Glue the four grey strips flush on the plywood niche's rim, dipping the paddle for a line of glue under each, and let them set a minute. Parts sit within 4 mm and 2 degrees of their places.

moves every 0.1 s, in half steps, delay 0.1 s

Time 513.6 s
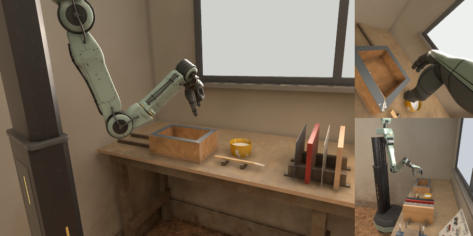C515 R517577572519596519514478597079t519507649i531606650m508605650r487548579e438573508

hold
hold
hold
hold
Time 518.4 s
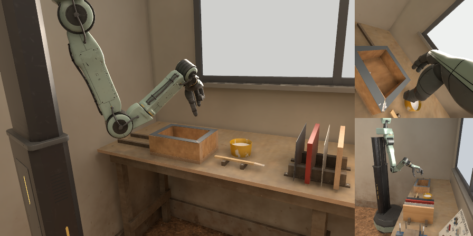C515 R517577572519596519514478597079t519507649i531606650m508605650r487548579e438573508

hold
hold
hold
hold
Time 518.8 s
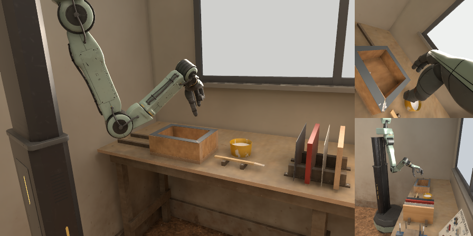C515 R517577572519596519514478597079t519507649i531606650m508605650r487548579e438573508

hold
hold
hold
hold
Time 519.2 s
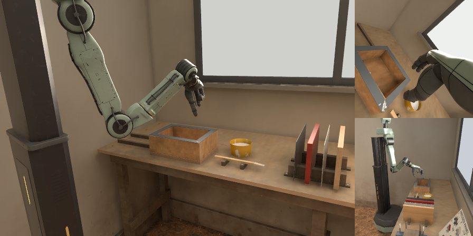C515 R517577572519596519514478597079t519507649i531606650m508605650r487548579e438573508

hold
hold
hold
hold
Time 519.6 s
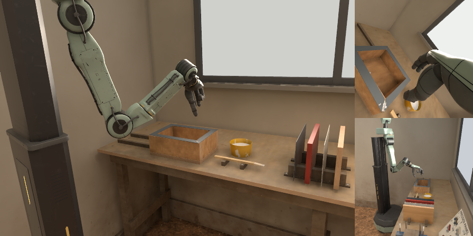C515 R517577572519596519514478597079t519507649i531606650m508605650r487548579e438573508

hold
hold
hold
hold
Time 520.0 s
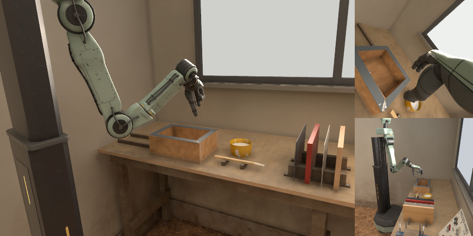C515 R517577572519596519514478597079t519507649i531606650m508605650r487548579e438573508

hold
hold
hold
hold
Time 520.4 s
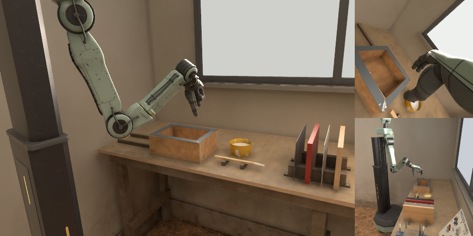C515 R517577572519596519514478597079t519507649i531606650m508605650r487548579e438573508

hold
hold
hold
hold
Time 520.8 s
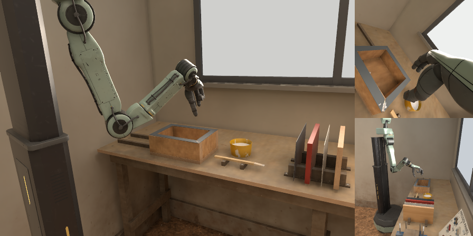C515 R517577572519596519514478597079t519507649i531606650m508605650r487548579e438573508

hold
hold
hold
hold
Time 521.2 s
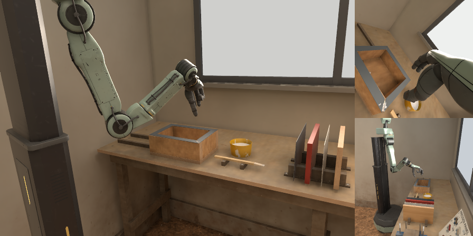C515 R517577572519596519514478597079t519507649i531606650m508605650r487548579e438573508

hold
hold
hold
hold
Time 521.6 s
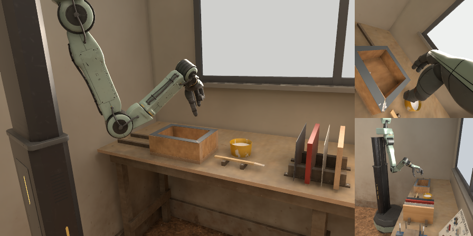C515 R517577572519596519514478597079t519507649i531606650m508605650r487548579e438573508

hold
hold
hold
hold
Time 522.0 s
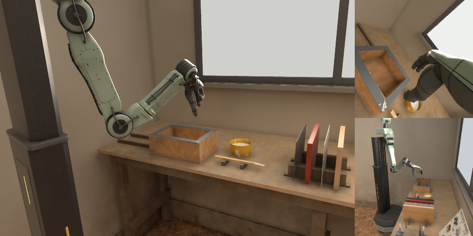C515 R517577572519596519514478597079t519507649i531606650m508605650r487548579e438573508

hold
hold
hold
hold
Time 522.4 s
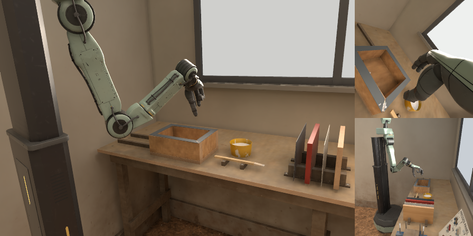C515 R517577572519596519514478597079t519507649i531606650m508605650r487548579e438573508

hold
hold
hold
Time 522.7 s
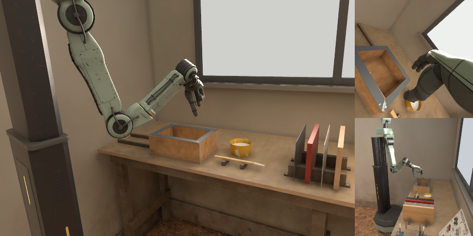C515 R517577572519596519514478597079t519507649i531606650m508605650r487548579e438573508

hold
hold
hold
hold
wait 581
done
